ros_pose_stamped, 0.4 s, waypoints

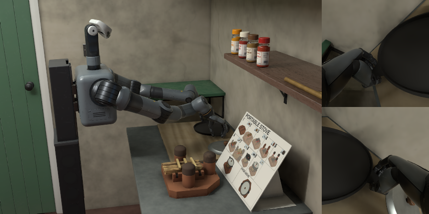R 718 62 30, -1 0 -100, 99 -13 -1, 31, tips 16 25 123, 26 75 125, 6 70 124, -14 66 121. L 750 312 29, 2 10 -99, -99 12 -1, 30, tips 16 -25 123, 26 -74 125, 6 -69 124, -13 -42 57. Base. Camera -93 -1798 845, 24 92 -31, 97 -26 -3
right_pose: {position: {x: 0.7178, y: 0.0623, z: 0.0300}, orientation: {x: -0.751, y: -0.660, z: 0.004, w: 0.001}}
right_gripper: {position: 0.0308}
right_thumb: {thumb_x: 0.0161, thumb_y: 0.0251, thumb_z: 0.1232}
right_index: {index_x: 0.0261, index_y: 0.0750, index_z: 0.1246}
right_middle: {middle_x: 0.0056, middle_y: 0.0699, middle_z: 0.1245}
right_ring: {ring_x: -0.0143, ring_y: 0.0660, ring_z: 0.1212}
left_pose: {position: {x: 0.7498, y: 0.3119, z: 0.0293}, orientation: {x: -0.661, y: 0.748, z: 0.033, w: 0.042}}
left_gripper: {position: 0.0300}
left_thumb: {thumb_x: 0.0158, thumb_y: -0.0247, thumb_z: 0.1234}
left_index: {index_x: 0.0260, index_y: -0.0737, index_z: 0.1247}
left_middle: {middle_x: 0.0056, middle_y: -0.0685, middle_z: 0.1242}
left_ring: {ring_x: -0.0135, ring_y: -0.0423, ring_z: 0.0570}
base: {forward: 0.0000, left: 0.0000, turn_left: 0.000}

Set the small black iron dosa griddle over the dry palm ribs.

right_pose: {position: {x: 0.7161, y: 0.0603, z: 0.0542}, orientation: {x: -0.750, y: -0.661, z: 0.003, w: 0.000}}
right_gripper: {position: 0.0163}
right_thumb: {thumb_x: 0.0204, thumb_y: 0.0540, thumb_z: 0.1131}
right_index: {index_x: 0.0251, index_y: 0.0573, index_z: 0.1207}
right_middle: {middle_x: 0.0056, middle_y: 0.0582, middle_z: 0.1206}
right_ring: {ring_x: -0.0144, ring_y: 0.0659, ring_z: 0.1212}
left_pose: {position: {x: 0.7473, y: 0.3059, z: 0.0530}, orientation: {x: -0.661, y: 0.749, z: 0.034, w: 0.042}}
left_gripper: {position: 0.0154}
left_thumb: {thumb_x: 0.0195, thumb_y: -0.0552, thumb_z: 0.1128}
left_index: {index_x: 0.0250, index_y: -0.0575, index_z: 0.1210}
left_middle: {middle_x: 0.0056, middle_y: -0.0537, middle_z: 0.1183}
left_ring: {ring_x: -0.0133, ring_y: -0.0415, ring_z: 0.0575}
base: {forward: 0.0001, left: 0.0000, turn_left: 0.000}
